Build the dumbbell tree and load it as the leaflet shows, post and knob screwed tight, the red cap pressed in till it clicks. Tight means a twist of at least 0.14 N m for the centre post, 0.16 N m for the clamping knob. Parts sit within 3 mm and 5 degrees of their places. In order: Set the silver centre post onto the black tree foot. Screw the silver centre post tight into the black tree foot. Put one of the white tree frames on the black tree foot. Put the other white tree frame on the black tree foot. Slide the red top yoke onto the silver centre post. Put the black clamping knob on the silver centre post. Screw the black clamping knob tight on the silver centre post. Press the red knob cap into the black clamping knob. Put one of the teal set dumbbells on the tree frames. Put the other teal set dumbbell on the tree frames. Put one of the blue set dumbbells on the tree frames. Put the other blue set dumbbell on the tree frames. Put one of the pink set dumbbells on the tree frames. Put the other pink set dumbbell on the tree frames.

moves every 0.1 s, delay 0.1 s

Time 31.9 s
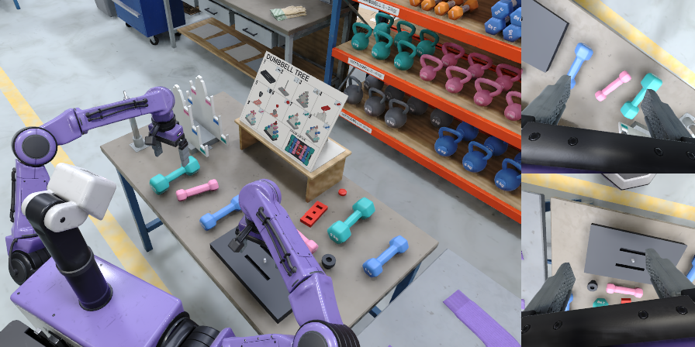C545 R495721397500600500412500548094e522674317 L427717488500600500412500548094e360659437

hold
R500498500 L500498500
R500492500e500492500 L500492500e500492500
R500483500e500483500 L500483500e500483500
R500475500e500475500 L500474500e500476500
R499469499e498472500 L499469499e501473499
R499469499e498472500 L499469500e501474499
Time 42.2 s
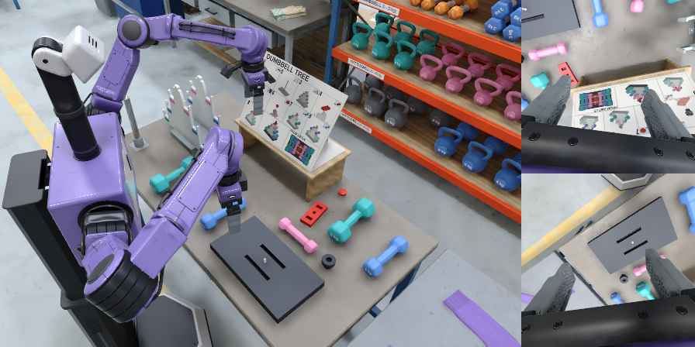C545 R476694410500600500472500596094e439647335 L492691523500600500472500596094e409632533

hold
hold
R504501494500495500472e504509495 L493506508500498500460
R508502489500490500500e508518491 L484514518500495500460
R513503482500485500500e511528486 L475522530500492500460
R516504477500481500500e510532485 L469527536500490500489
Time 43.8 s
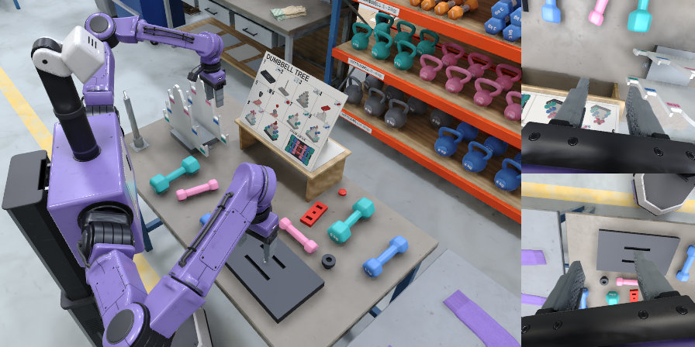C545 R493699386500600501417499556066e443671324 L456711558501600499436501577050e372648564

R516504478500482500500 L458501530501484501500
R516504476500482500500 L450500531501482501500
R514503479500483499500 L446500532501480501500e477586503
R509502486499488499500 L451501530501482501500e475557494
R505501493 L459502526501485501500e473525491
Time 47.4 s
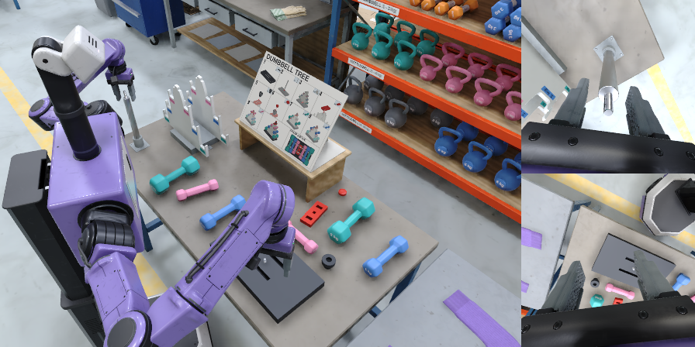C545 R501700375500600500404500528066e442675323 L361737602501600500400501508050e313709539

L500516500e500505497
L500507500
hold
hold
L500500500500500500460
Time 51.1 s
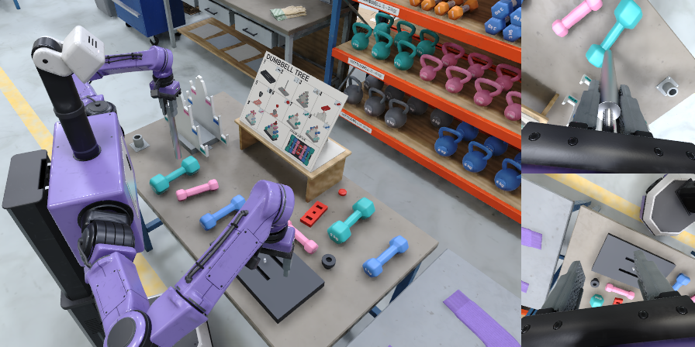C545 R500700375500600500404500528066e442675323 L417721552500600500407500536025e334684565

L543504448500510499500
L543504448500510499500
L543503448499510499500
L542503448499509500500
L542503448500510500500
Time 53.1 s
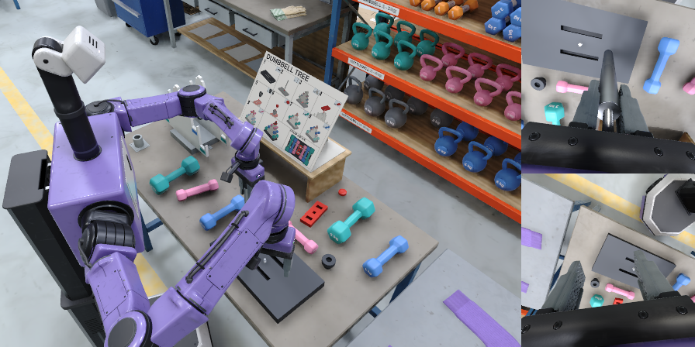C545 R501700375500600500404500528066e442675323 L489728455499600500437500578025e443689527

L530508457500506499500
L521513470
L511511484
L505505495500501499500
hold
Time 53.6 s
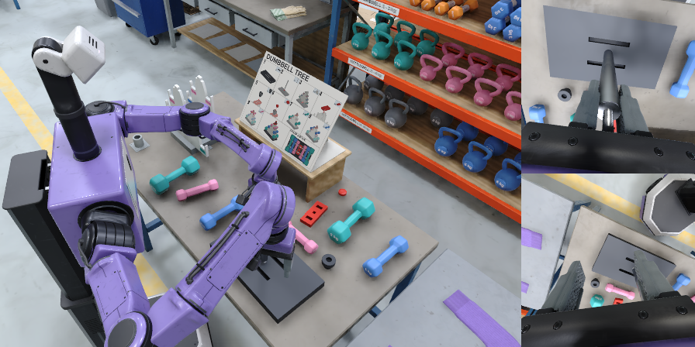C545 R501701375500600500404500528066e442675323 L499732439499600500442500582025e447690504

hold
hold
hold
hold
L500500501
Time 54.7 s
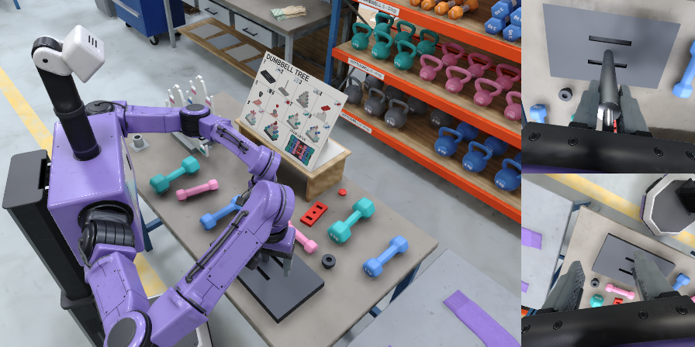C545 R500700375500600500404500528066e442675323 L499734439501600500443501582025e447692505

hold
hold
hold
L500505500
L499502500
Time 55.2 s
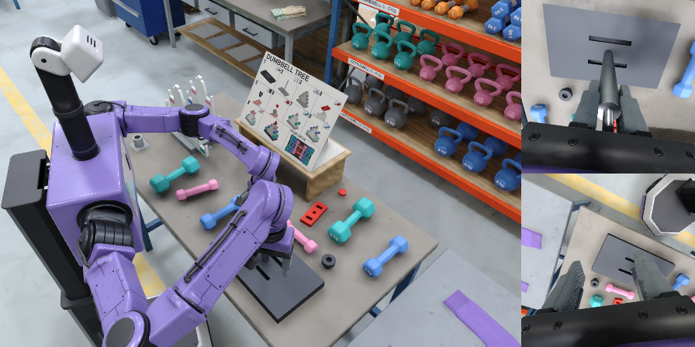C545 R500700375500600500404500528066e442675323 L499734439501600500443501582025e447692504

L499501500
L499501501
L499501502
L500501503
L501501503
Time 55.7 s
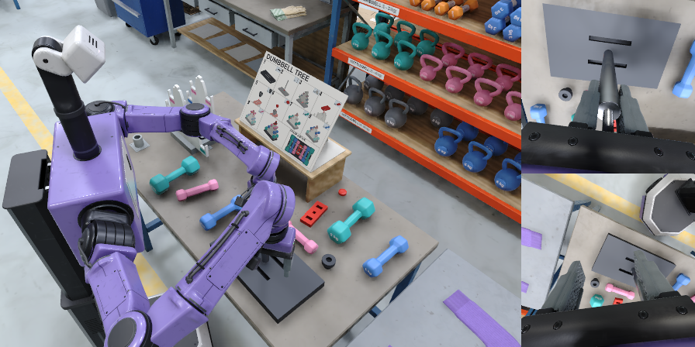C545 R501700375500600500404500528066e442675323 L499734439501600500443501582025e447692505

L502501502
L502501500
L502501499
L501501499
L500501498
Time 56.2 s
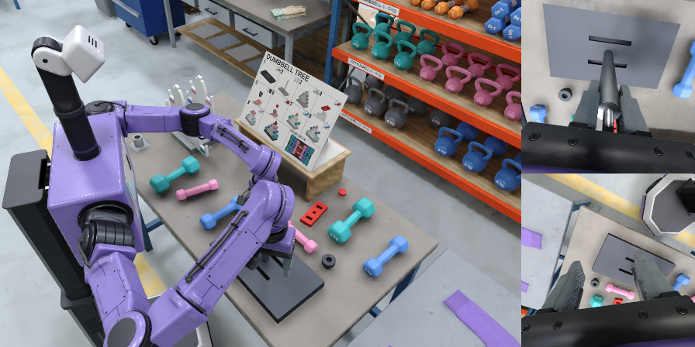C545 R500700375500600500404500528066e442675323 L499734440500600499443501582025e447692505

L499501498
L499501498
hold
L499501499
hold
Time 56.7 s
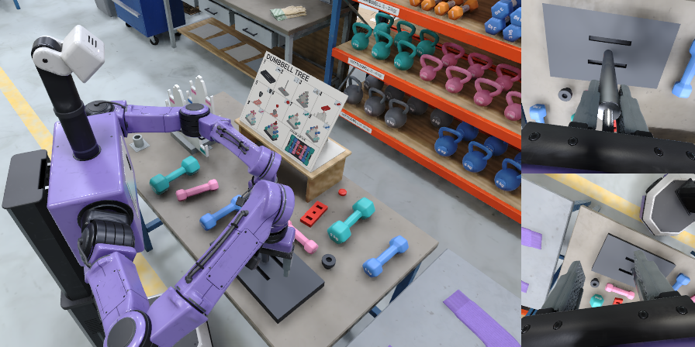C545 R500700375500600500404500528066e442675323 L499734439501600500443500582025e447691504

hold
hold
L500502500
L500503501e500505501
L500504501e500506501
L500507501e500506501
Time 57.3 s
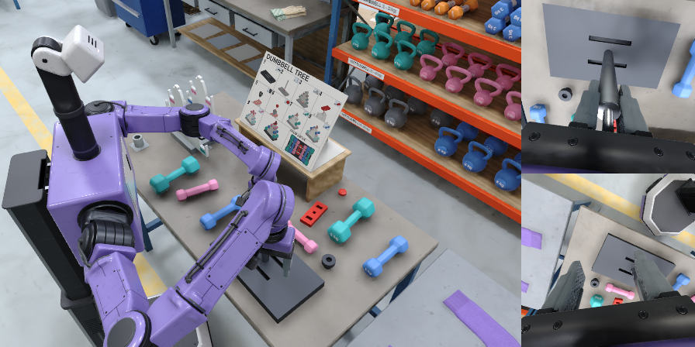C545 R500700375500600500404500528066e442675323 L499734439501600500443501582025e447691504

L500508501e500505501
Le500504501
hold
hold
L501505501
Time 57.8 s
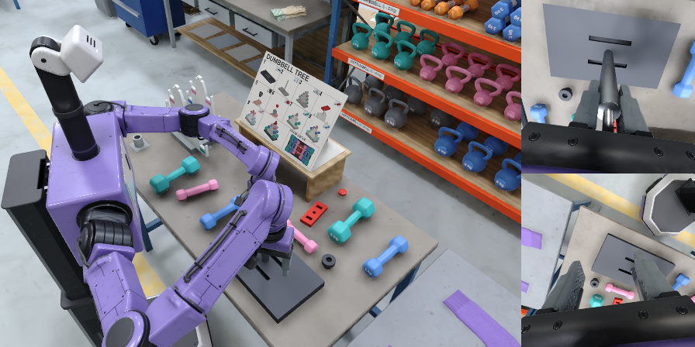C545 R500700375500600500404500528066e442675323 L499734439501600500443501582025e447692505

L500502501
L500499501
L500496501
hold
L499496500
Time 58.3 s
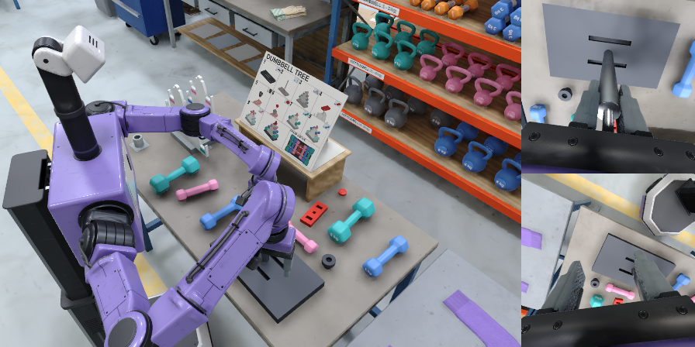C545 R501701375500600500404500528066e442675323 L499734440501600500443501582025e447692505

hold
hold
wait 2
L499501500
L499503500
L499505500
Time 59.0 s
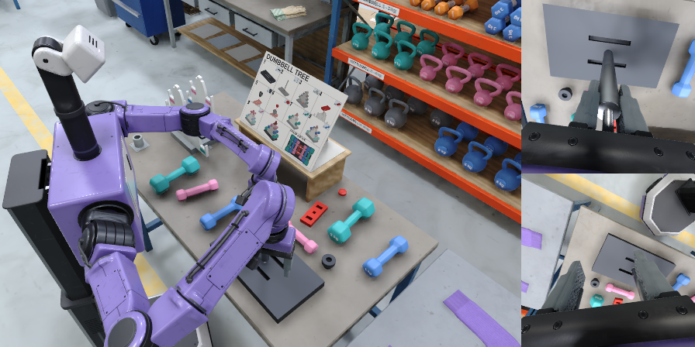C545 R501700375500600500404500528066e442675323 L499733440501600500443501582025e447691505

L499505501
L499505501e500505501
L500504501e500507499
L500503500e500504499
Le500501499
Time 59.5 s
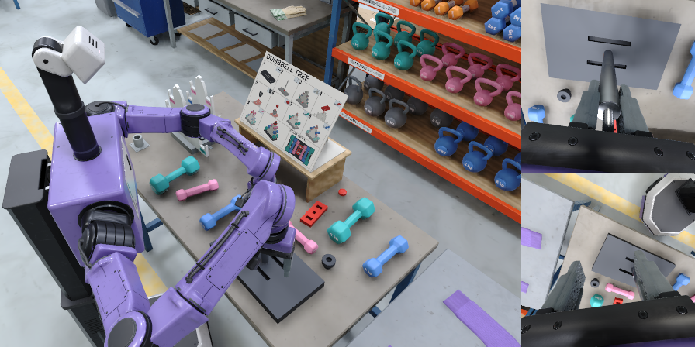C545 R501701375500600500404500528066e442675323 L499736440501600499443501582026e447693505

hold
hold
hold
L499500501500522500500
L499499501500544500500e499513498
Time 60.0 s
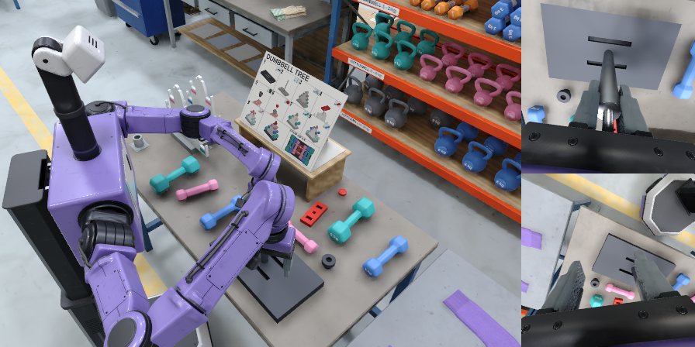C545 R501700375500600500404500528066e442675323 L499736440500600500444500583025e447693505

L500499501500560500500
L500499501500564500500e497518496
L500499502500564500500
L500499502500564500500
L500499502500564500500
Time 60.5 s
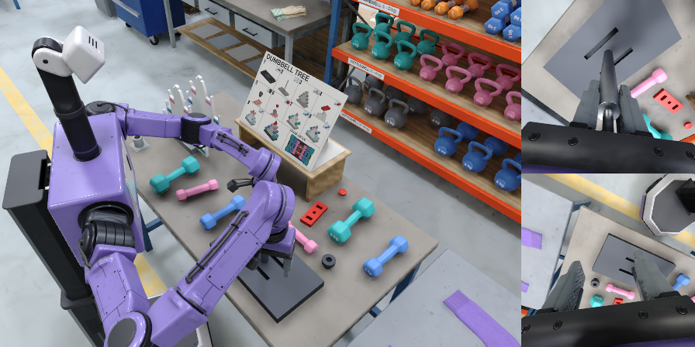C545 R501700375500600500404500528066e442675323 L499736440500600500532500595025e446699503

L501499502500564500500
L501499502500564500500
L501499502500564500500e500498500
L501499502500564500500
L502499502500564500500e501495500
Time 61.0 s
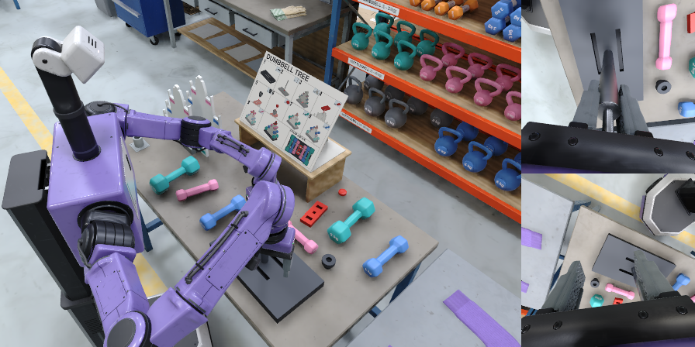C545 R500700375500600500404500528066e442675323 L499736440500600500597500523025e446701502

L502499502500564500500
L502499501500564500500e500498499
L502499501500564500500
L502499501500564500500e501497498
L502499500500564500500e501495499
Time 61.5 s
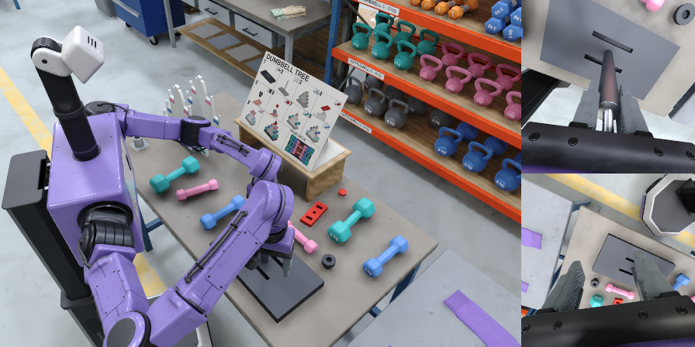C545 R500700375500600500404500528066e442675323 L499736440500600500572500430025e446701502

L502499500500564500500
L502499500500563500500e500497500
L502499500500564500500
L502499500500564500500e500498499
L502499499500564500500e500497499
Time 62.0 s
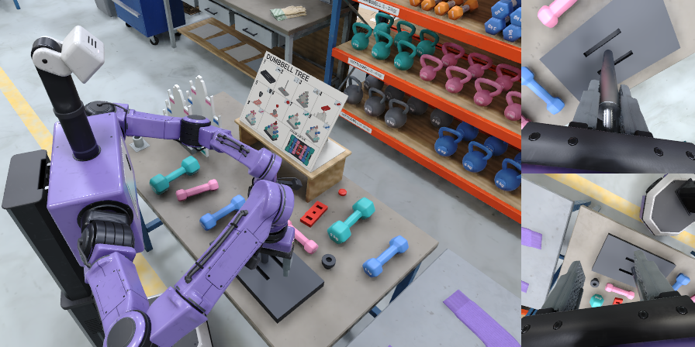C545 R500700375500600500404500528066e442675323 L499736440500600500479500402025e446700502

L501499499500564500500
L501499499500564500500
L501499499500564500500
L500499499500560500500e498511494
L500499499500541500500
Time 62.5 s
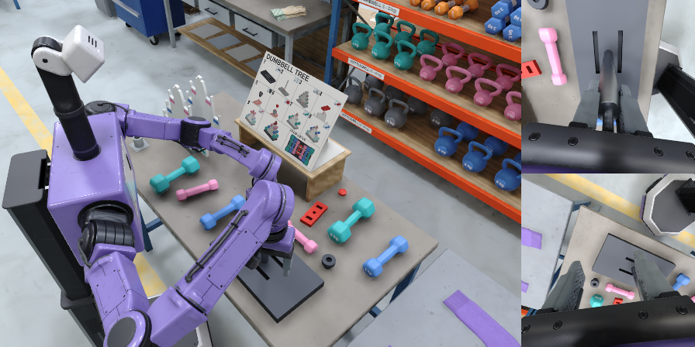C545 R500700375500600500404500528066e442675323 L499736440500600500406500465025e446701501

L500499499500520500500
L500499499500506499500
hold
hold
L500500499500500499513
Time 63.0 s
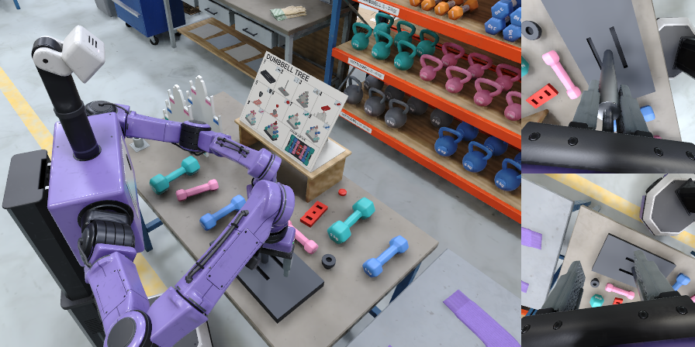C545 R501700375500600500404500528066e442675323 L499736440500600501400500491025e446704500

hold
hold
L500500500500499500500
L500500501500496500500
L500500501500478500500
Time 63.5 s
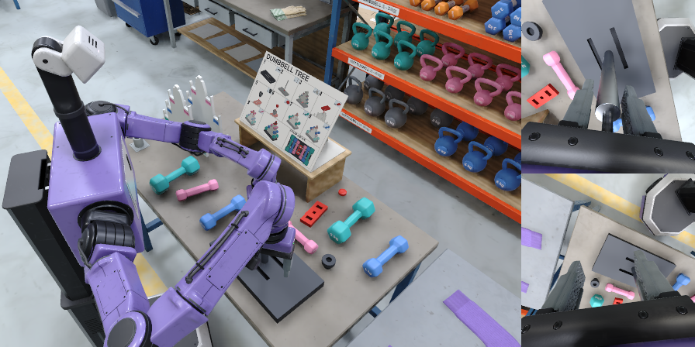C545 R501700375500600500404500528066e442675323 L499736439501600501400501491038e446704500

L500500501500458500500e502491504
L500499501500443500500
L500499501500438500500e502487505
L500499501500437500500
L500500500500438500500e502486503
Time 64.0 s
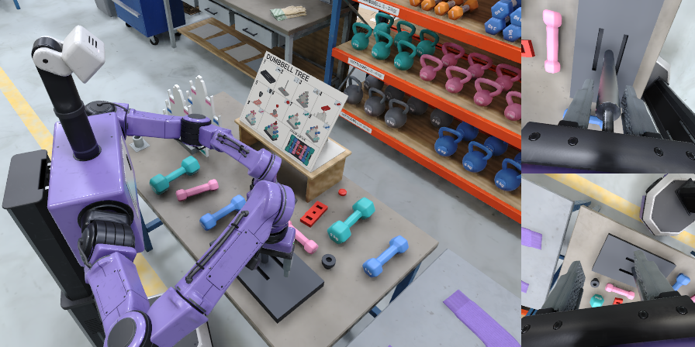C545 R501700375500600500404500528066e442675323 L499736440500600501431501428038e446699502

L500500500500438500500
L500500500500438500500e501487503
L500499501500437500500
L499500500500438500500e500487504
L500499500500438500500
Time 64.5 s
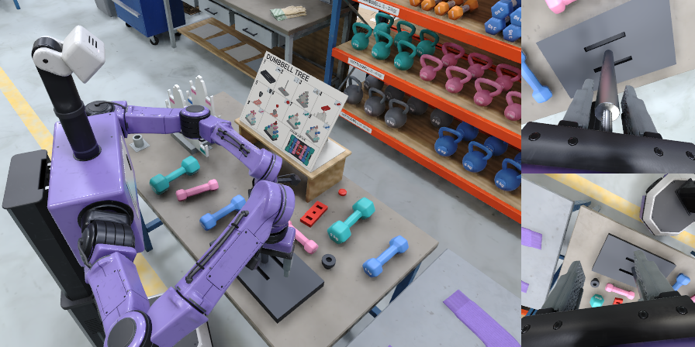C545 R501700375500600500404500528066e442675323 L499736440499600501522501402038e447693504

L500500500500438500500e500487502
L500499500500438500500
L500500500500438500500e499485502
L500499500500438500500e499485501
L500500501500437500500
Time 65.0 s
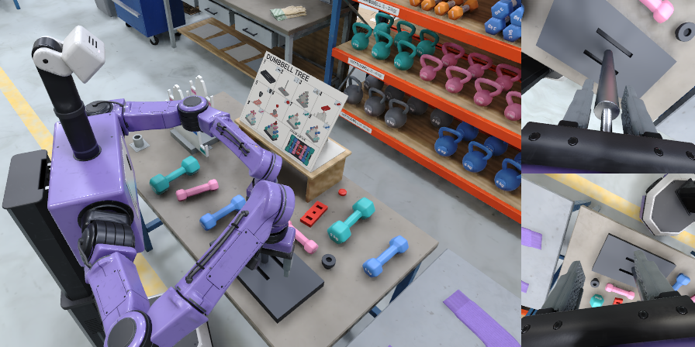C545 R501700375500600500404500528066e442675323 L499736439499600500593501464038e447686505

L500500501500437500500e498486502
L500499500500438500500
L499499500500438500500
L499499500500438500500e497482498
L500500500500438500500
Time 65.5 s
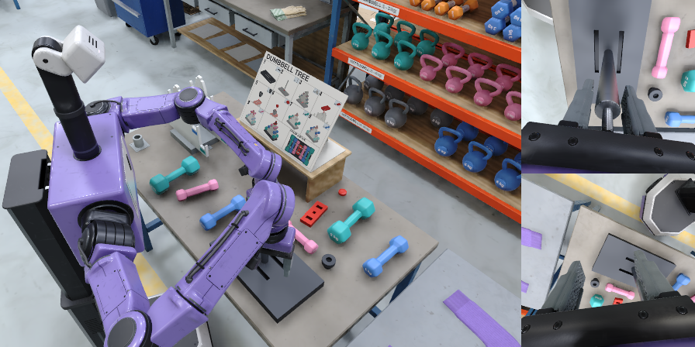C545 R501700375500600500404500528066e442675323 L499736439500600500582500558038e446678505

L500500500499438500500e497485497
L500500500500438500500
L499500500500438500500e496485495
L500499500500438500500
L500499501500438500500
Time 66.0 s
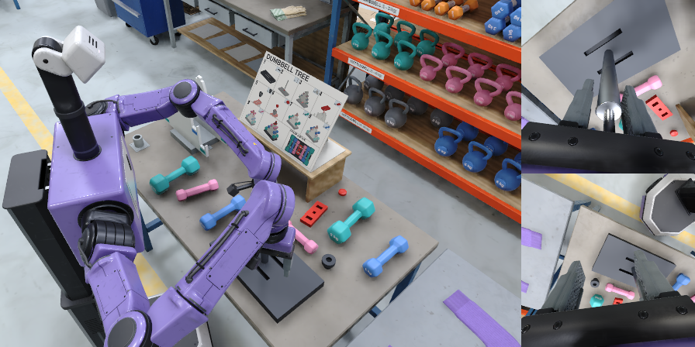C545 R501700375500600500404500528066e442675323 L499736439501600500498500600038e444670503

L500499501500438500500e495485492
L500500501500441500500
L500500500500459500500
hold
hold
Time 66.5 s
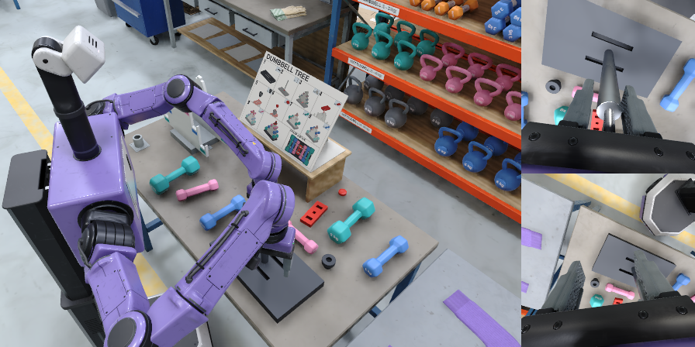C545 R501700375500600500404500528066e442675323 L499736440500600500424500565038e442664499

L499500500500500500476
hold
hold
hold
L501500500500504500500
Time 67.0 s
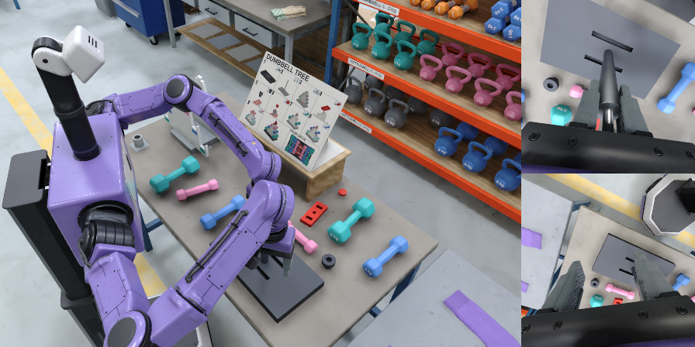C545 R500700375500600500404500528066e442675323 L499736440500600501423500564026e442663498

L500500500499522500500
L500500500499542500500e505511509
L501500500499557500500
L501500500499561500500e506518511
L500500500499562500500
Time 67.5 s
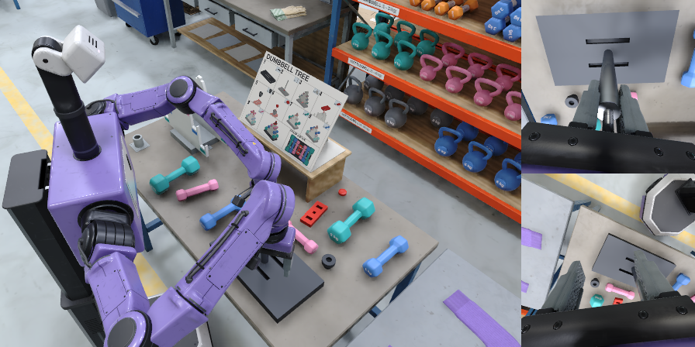C545 R501700375500600500404500528066e442675323 L499736440501600500466500594026e443666501

L500500500499562500500e506519509
L500500500499562500500
L500500500499562500500e505519507
L500500500500562500500
L500500500500562500500e504521504
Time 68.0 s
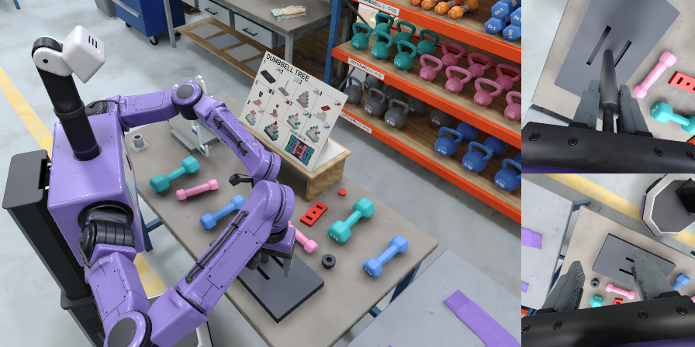C545 R501700375500600500404500528066e442675323 L499736440501600500559500581026e445674504

L500500500500563501500
L500500500500563501500e503521500
L500500500500562501500
L500500500500562500500
L500500500500562500500e501517500
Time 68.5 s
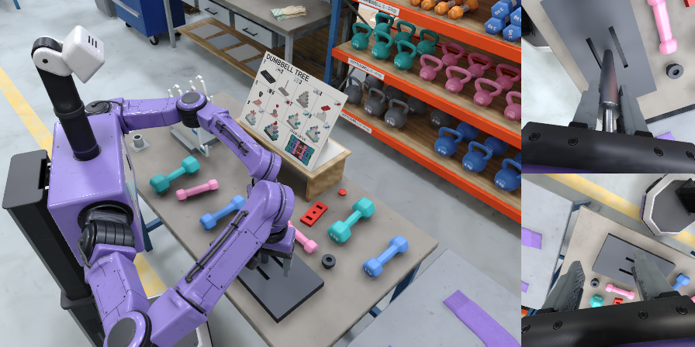C545 R500700375500600500404500528066e442675323 L499736440500600500600500496026e447682505

L500500500500563500500
L500500500500562500500e502518497
L500500500500562500500
L500500500500562500500e501516495
L500500500500563500500
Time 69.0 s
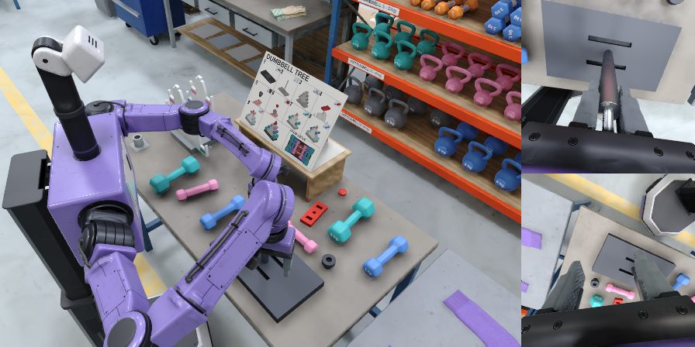C545 R500700375500600500404500528066e442675323 L499736440500600500552500415026e447689505

L500500500500563500500e500516495
L500500500500563500500
L500500500500562500500e499515495
L500500500500562500500e499516493
L500500500501562500500
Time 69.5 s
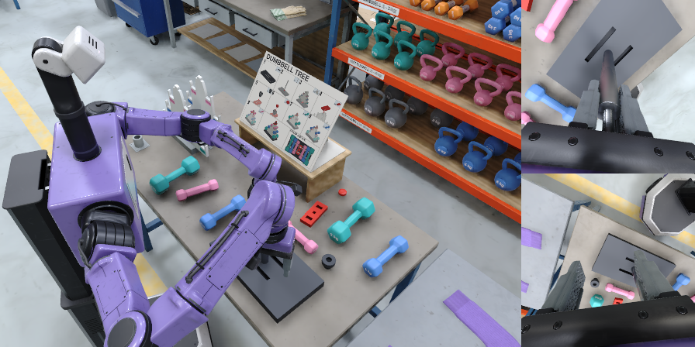C545 R501700375500600500404500528066e442675323 L499737440500600500458500409026e447696504

L500500500500562500500e498515493
L500500500500562500500
L500500500500559500500e497514494
L500500500500541500500
L501500500500520500500
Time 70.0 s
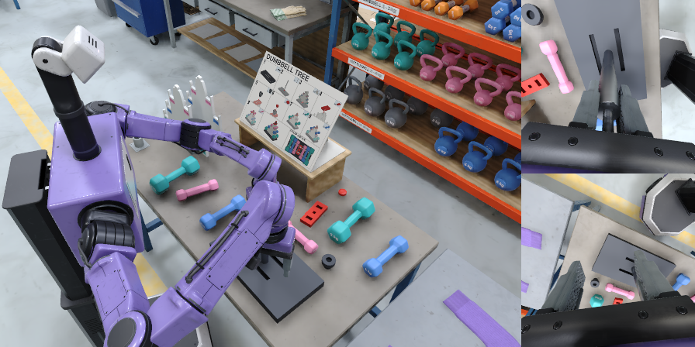C545 R500700375500600500404500528066e442675323 L499737440500600500402500481026e446703501

hold
hold
hold
L500500500500500500512
hold
hold
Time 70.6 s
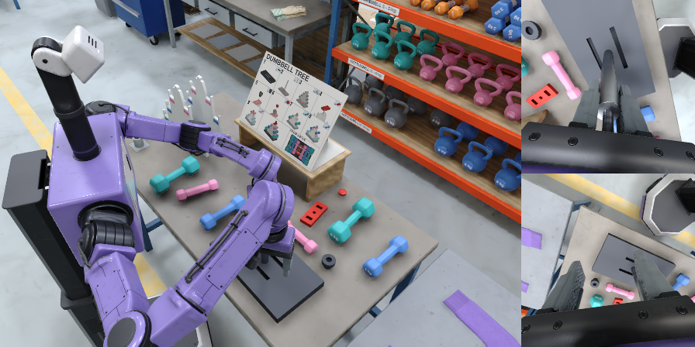C545 R500700375500600500404500528066e442675323 L499737440500600500400500491034e446704500

hold
L500499500500496499500
L500499501500478500500
L500500501500457500500e502491504
L500500501500443500500
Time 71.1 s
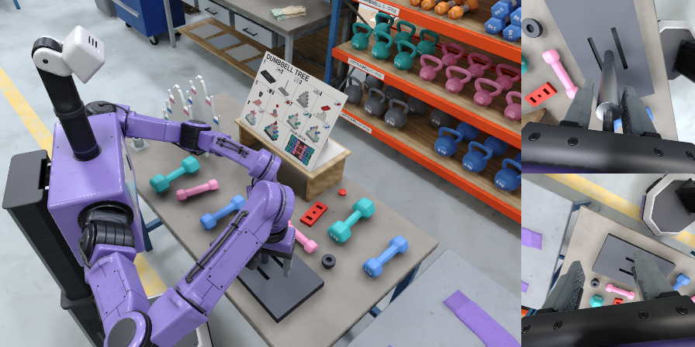C545 R500700375500600500404500528066e442675323 L499736439501600501401501483038e446703501

L500500500500439500500e502487505
L500500500500438500500e502487504
L499500500500438500500
L499499501500437500500e501487506
L500499501500437500500
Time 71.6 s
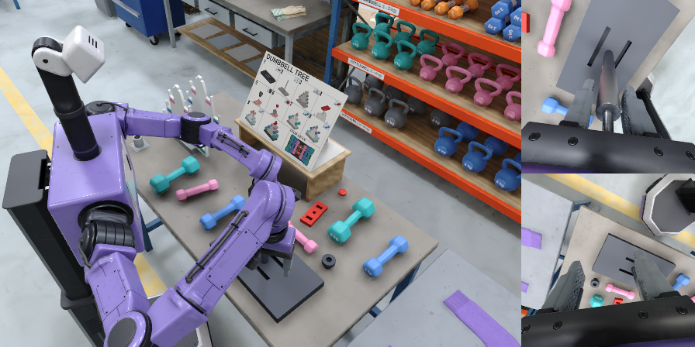C545 R501700375500600500404500528066e442675323 L499737439500600501455501411038e447697503

L500500500500438500500e500487504
L500500500500438500500
L500500500500438500500e500486504
L500499500500438500500
L500499500500438500500e500485501
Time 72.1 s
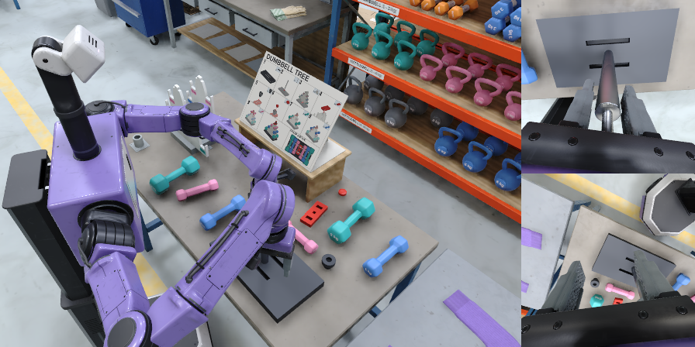C545 R501700375500600500404500528066e442675323 L499737440499600500549501413038e447690505

L500499500500438500500
L500500500500437500500e499487501
L500500501500437500500
L499500500499438500500e499487502
L500499501500438500500
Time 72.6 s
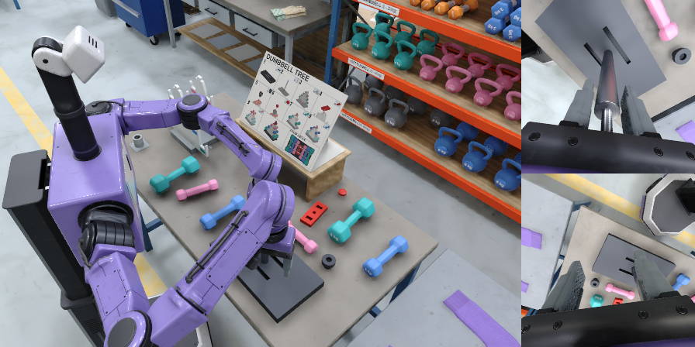C545 R501700375500600500404500528066e442675323 L499737439500600500600500493038e447683505

L500499500500438500500
L500499500500438500500e498483496
L500500500499438500500
L499500500499438500500e497485498
L500499501500438500500
